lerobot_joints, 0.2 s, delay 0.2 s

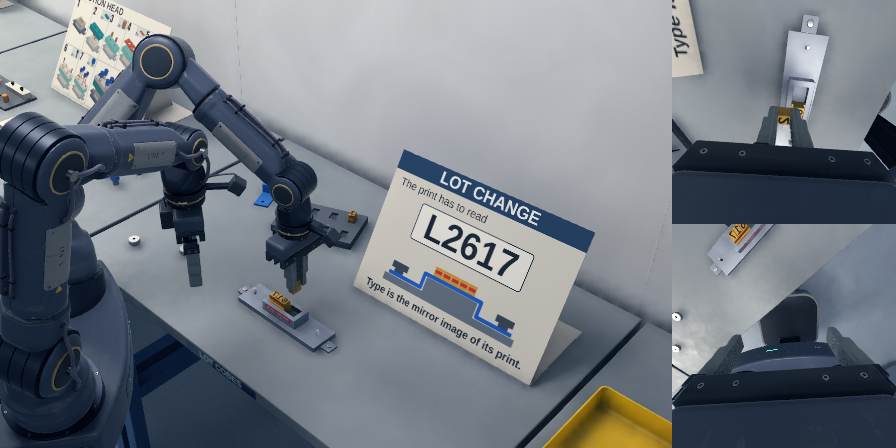R joints -55 22 -9 108 -12 65 52, 309 12 229, 0 0 -100, 0 -100 0, 110. L joints -10 46 9 91 -33 54 -15, 499 84 87, 0 0 -100, -81 -59 0, 16. Torso joints 506. Base. Camera 305 -1191 1150, 17 79 -58, 98 -21 0
{"right_j1.pos": -54.6, "right_j2.pos": 22.2, "right_j3.pos": -9.0, "right_j4.pos": 108.4, "right_j5.pos": -11.6, "right_j6.pos": 64.7, "right_j7.pos": 52.2, "right_grip.pos": 100, "left_j1.pos": -10.4, "left_j2.pos": 45.9, "left_j3.pos": 9.0, "left_j4.pos": 91.0, "left_j5.pos": -32.5, "left_j6.pos": 54.4, "left_j7.pos": -15.0, "left_grip.pos": 14, "t1.pos": 505.9, "forward.pos": 0.0, "left.pos": 0.0, "turn_left.pos": 0.0}

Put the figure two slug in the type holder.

{"right_j1.pos": -54.6, "right_j2.pos": 22.2, "right_j3.pos": -9.0, "right_j4.pos": 108.4, "right_j5.pos": -11.6, "right_j6.pos": 64.7, "right_j7.pos": 52.2, "right_grip.pos": 100, "left_j1.pos": -12.9, "left_j2.pos": 46.9, "left_j3.pos": 9.3, "left_j4.pos": 92.7, "left_j5.pos": -33.1, "left_j6.pos": 53.0, "left_j7.pos": -13.1, "left_grip.pos": 0, "t1.pos": 505.9, "forward.pos": 0.1, "left.pos": 0.0, "turn_left.pos": 0.0}
